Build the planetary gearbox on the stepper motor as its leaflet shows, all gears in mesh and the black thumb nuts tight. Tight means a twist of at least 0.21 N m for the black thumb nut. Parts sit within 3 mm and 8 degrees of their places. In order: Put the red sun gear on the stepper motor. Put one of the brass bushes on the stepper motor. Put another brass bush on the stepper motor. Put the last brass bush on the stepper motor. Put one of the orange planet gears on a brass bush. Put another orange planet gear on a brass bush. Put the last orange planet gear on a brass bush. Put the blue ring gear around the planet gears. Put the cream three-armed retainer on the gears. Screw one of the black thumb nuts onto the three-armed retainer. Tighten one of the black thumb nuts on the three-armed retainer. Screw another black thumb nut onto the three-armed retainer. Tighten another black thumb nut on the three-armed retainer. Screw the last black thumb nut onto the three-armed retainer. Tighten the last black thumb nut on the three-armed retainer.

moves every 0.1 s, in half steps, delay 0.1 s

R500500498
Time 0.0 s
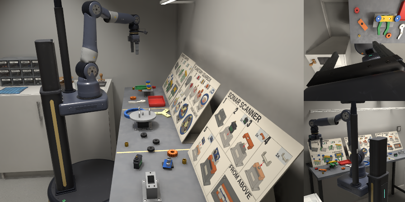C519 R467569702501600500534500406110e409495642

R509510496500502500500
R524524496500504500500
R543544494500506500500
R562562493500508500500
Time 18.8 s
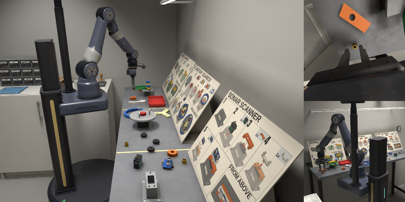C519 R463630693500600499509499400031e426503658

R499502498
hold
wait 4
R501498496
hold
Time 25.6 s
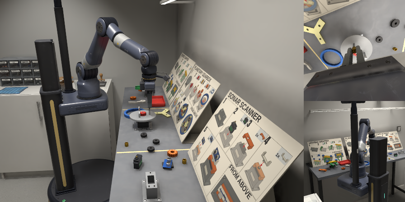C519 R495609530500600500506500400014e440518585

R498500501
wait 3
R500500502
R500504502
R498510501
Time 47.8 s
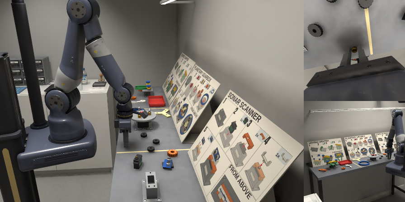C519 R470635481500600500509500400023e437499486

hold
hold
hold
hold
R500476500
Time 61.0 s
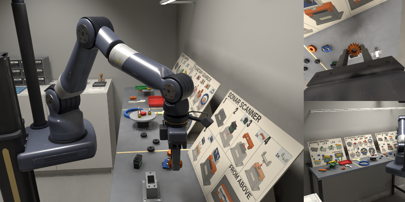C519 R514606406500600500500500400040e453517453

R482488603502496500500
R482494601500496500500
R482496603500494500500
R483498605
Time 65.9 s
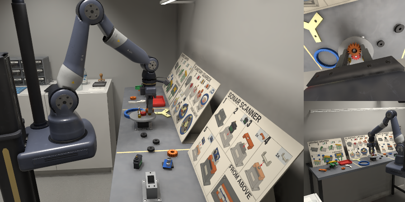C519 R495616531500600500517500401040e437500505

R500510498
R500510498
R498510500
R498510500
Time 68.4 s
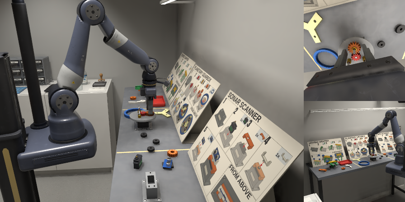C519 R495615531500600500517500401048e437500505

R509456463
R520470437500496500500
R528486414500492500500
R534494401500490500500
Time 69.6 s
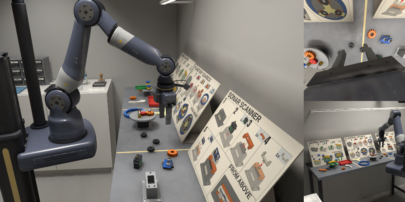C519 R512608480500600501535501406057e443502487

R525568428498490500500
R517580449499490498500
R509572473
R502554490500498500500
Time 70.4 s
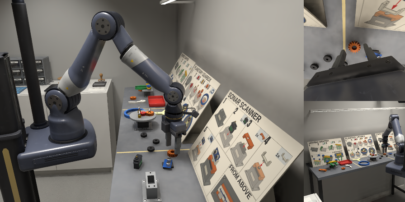C519 R518630463500600500543500410057e459513477

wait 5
R498500501
hold
hold
R500498500
R500500500
R498510500
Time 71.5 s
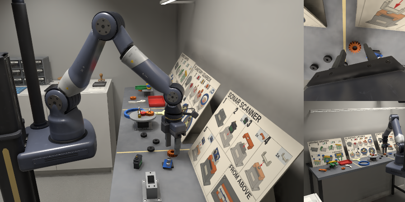C519 R518631463500600500543500410057e460513477

R496520499500502500491
R496520499
R498514500
hold
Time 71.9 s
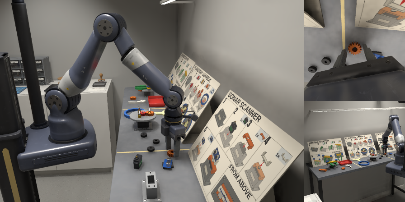C519 R518634463500600500542500409048e462514477

R498502500
R498500500500500498484
hold
hold
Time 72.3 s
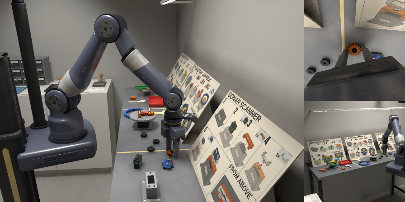C519 R518635463500600500542500409041e462515477

hold
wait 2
R500478502
R499452504
R493426511500496500500
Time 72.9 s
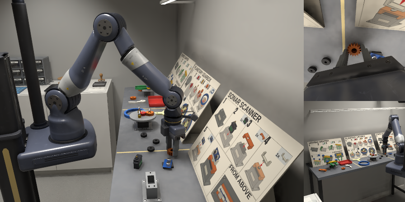C519 R518632463500600500542500409040e461514477

R486414521500490500500
R475412541500488502500
R465422557500486502500
R455438569500486500500
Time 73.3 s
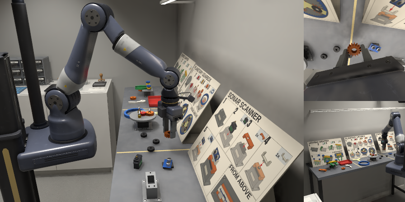C519 R514614470500600500548500412040e450506481

R451454578500486500500
R450470584502486500500
R447480587502484500500
R446488589500486500500
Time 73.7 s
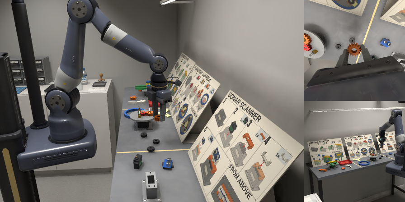C519 R504605487501600500557499418040e436499489

R446494589500486502500
R446498589501486502500
R446502589502486500500
R447506587502486500500
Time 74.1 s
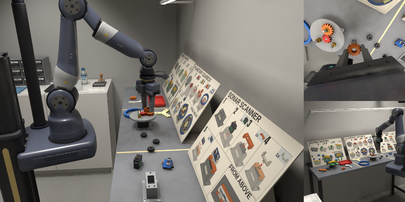C519 R492604507500600499566499425040e426496494

R452508581502488500500
R466516559502492500500
R479522534
R492520515
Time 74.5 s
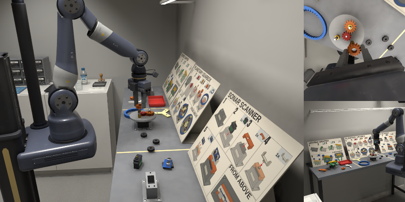C519 R483607521500600500571500430040e422495497

R497512503
R500506500
hold
hold
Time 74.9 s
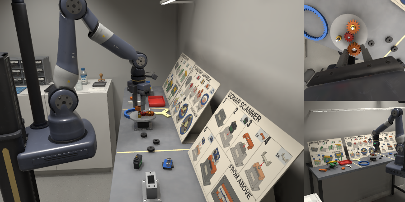C519 R483609523500600500571500430040e423495498

hold
hold
R500500498
hold
R500500498
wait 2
R499500498
hold
R499504498
R499508498
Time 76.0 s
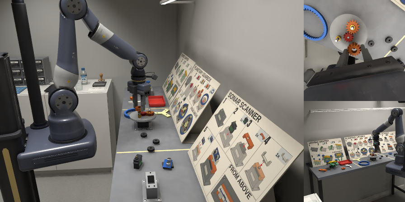C519 R483610522500600500571500430040e424496498

R500510498
R500510500
R500510500
R498510500
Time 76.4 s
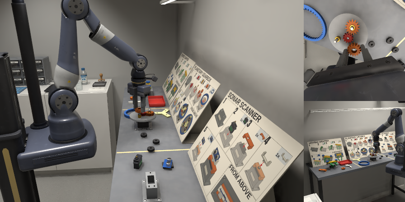C519 R483612522500600500571500430040e425496499

R499512498
R499512498
R500510500
R500510500
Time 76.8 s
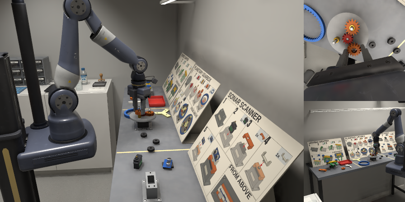C519 R483615522500600500571500430040e427496500

R500510498
R499510498
R498512500
R500514500
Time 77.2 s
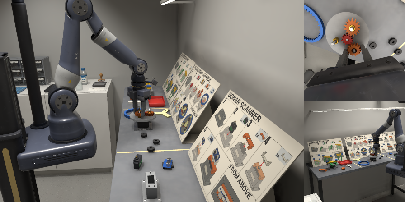C519 R483617522500600500571500430040e428497500

R500510498
R500508498
R500510500
hold
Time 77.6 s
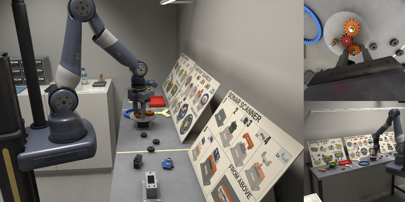C519 R483619522500600500571500430040e431498501

hold
R500500500
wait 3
R499500498500500500510
R499500498500500500508
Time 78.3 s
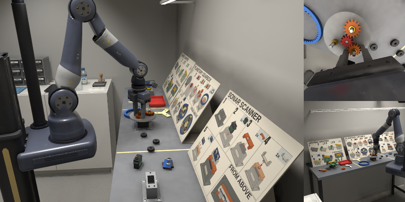C519 R483620522500600500571500430040e431498501

hold
hold
R500498500
R500484500
R500464500
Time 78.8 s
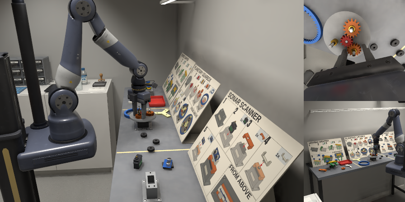C519 R483620522500600500571500430048e431498501

R500450500
R500444502500500500509
R496452524500498500500
R493466552
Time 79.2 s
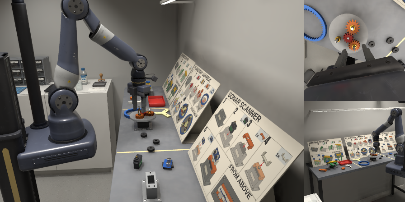C519 R483610523500600500571500430051e424496499

R488482578500496500500
R486494594500496500500
R484500603500494502500
R485500608500494500500
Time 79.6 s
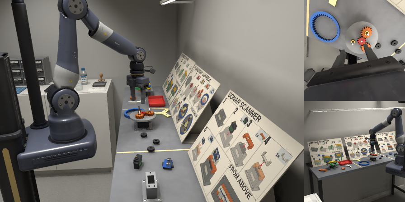C519 R480605538500600500573499431057e423496502

R486500604502494500500
R486500604502492500500
R485500606502492500500
R484500603502494500500
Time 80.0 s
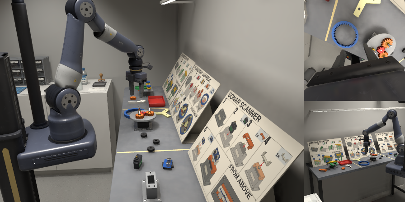C519 R477605562500600499576499435057e427499513

R486500604502494500500
R486500604500494500500
R485500606500494500500
R484500601502494500500
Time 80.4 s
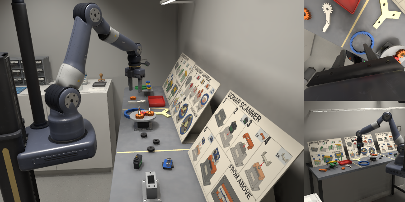C519 R474605585500600499579499439057e431504526

R484502601502492500500
R486504602502492500500
R486512604502494500500
R484518601502494500500
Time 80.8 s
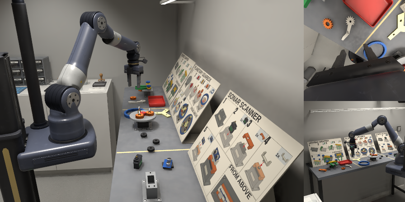C519 R471606608500600499582500443057e433513540

R485532597502494499500
R487544590502494499500
R489562574500494500500
R492578554500494500500
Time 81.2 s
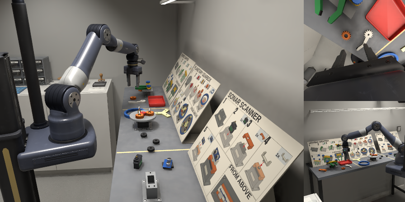C519 R467613629500600500585500447057e435528556

R496576532
R498554510
R498532500
R499518498
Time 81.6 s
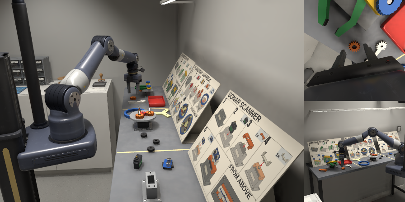C519 R466628637500600499586500449057e436540564

R500508498
hold
hold
R499498498
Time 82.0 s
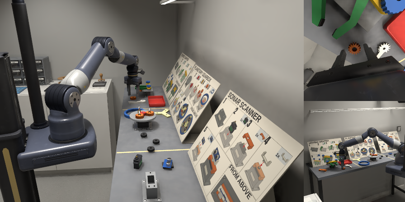C519 R466631638500600500586500449057e436541565

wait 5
R499496496
hold
hold
hold
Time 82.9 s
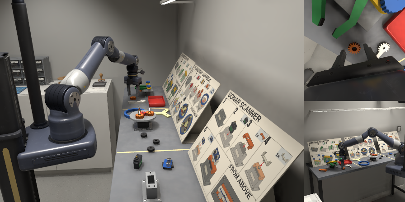C519 R466630637500600500586500449057e436540565

R497510495
R494518492500500500491
R494520492
R497514497
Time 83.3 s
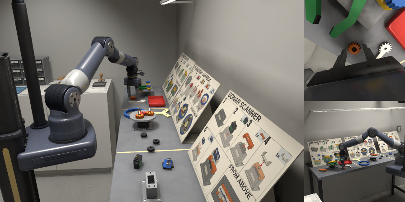C519 R466633637500600499586500449048e436541565

R500506498
R500500498
R500498498502500500484
R499498498
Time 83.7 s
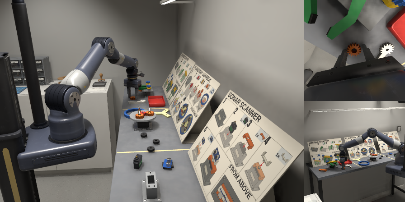C519 R466635636500600499586500449044e436542565

hold
hold
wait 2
R499476498
R499454496
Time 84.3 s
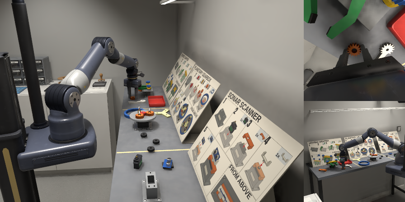C519 R465635636500600500586500449040e436541565

R502428486500496500500
R505414472500490500500
R508410453500484500500
R511420435500480500500
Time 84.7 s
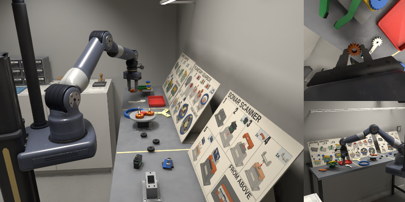C519 R466619633500600501589500454040e435533560

R513438419498478500500
R513454410498476500500
R515466403500476500500
R516476399500476502500
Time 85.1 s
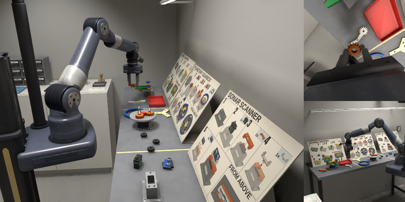C519 R469607615500600500595500470040e433518547

R516486397500476502500
R516494397498476500500
R516498399498478500500
R517498395500478500500
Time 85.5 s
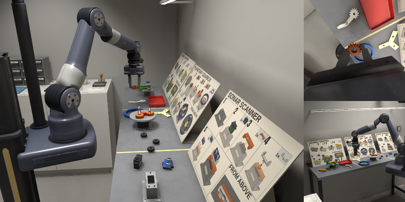C519 R473605593500600500599500487040e432508532

R516498397500478500500
R517498395500476500500
R516498397500476500500
R516498399498478500500
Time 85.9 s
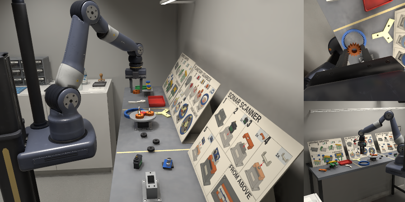C519 R477605571500600501600500505040e429501519

R515498394498476500500
R516498399500478500500
R515502403500482500500
R515508411498484500500
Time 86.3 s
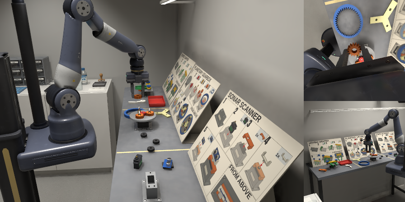C519 R480605549500600501598500521040e426497508

R510516437
R507522463500496500500
R502518484
R501510496
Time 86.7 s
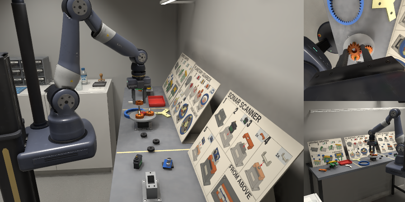C519 R482608537500600500596500528040e426496503

R500504500
hold
R499500498
hold
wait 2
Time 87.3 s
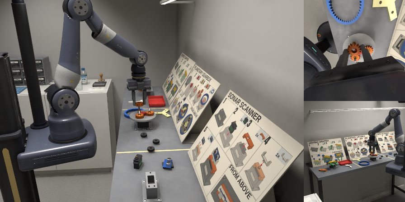C519 R482609537500600500596500527040e426497503

hold
R500500500
hold
R500500500
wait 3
R500502500
R500504500
R499508498
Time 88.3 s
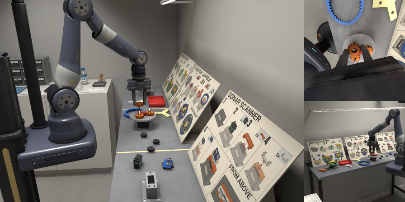C519 R482610537500600500596500527040e427497504

R499510498
R500510498
R500510500
R499510498
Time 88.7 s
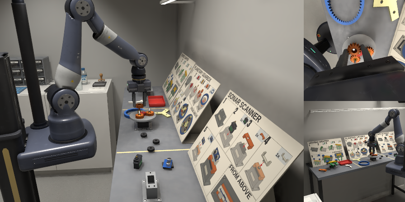C519 R482612537500600500596500527040e428497504

R499510498
R500510498
R500510500
R500510500
